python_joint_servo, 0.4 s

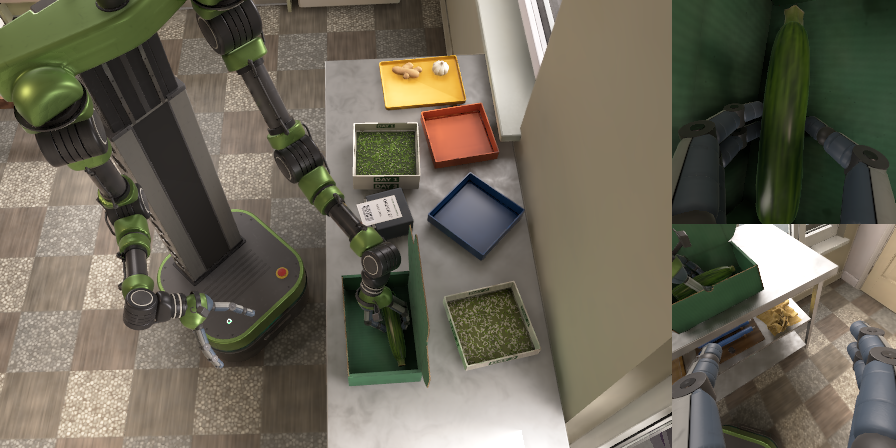R joints 28 -14 121 65 -96 40, 493 -236 161, 79 22 -58, 27 -96 0, 126, tips 0 -75 146, 12 74 147, -12 74 147. L joints -9 32 56 25 -80 46, 728 96 31, 55 5 -83, -55 -73 -41, 39, tips 0 29 145, 12 -28 146, -12 -27 147. Torso joints 658. Base. Camera 1091 -387 1634, -37 33 -87, 72 70 -5
right.servo_j([0.481, -0.238, 2.105, 1.130, -1.682, 0.701])
right.gripper.move(0.126)
right.move_thumb(0.000, -0.075, 0.146)
right.move_index(0.012, 0.074, 0.147)
right.move_middle(-0.012, 0.074, 0.147)
left.servo_j([-0.151, 0.552, 0.974, 0.429, -1.399, 0.797])
left.gripper.move(0.039)
left.move_thumb(0.000, 0.029, 0.145)
left.move_index(0.012, -0.028, 0.146)
left.move_middle(-0.012, -0.027, 0.147)
torso.move(0.658)
base.move(0.000, 0.000, 0.000)

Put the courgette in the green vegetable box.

left.servo_j([-0.151, 0.553, 0.972, 0.429, -1.399, 0.798])
left.gripper.move(0.058)
left.move_thumb(0.000, 0.040, 0.146)
left.move_index(0.012, -0.035, 0.146)
left.move_middle(-0.012, -0.037, 0.147)
